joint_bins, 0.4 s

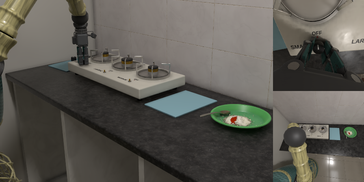R joints 143 3 33 106 -29 -47 71, 667 34 94, -1 0 -100, -40 -92 0, 31. Torso joints 536. Base. Camera -346 -1612 597, 61 72 -34, 76 -65 -2

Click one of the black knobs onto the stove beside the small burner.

124 125 125 128 127 134 128 57 128 128 128 128
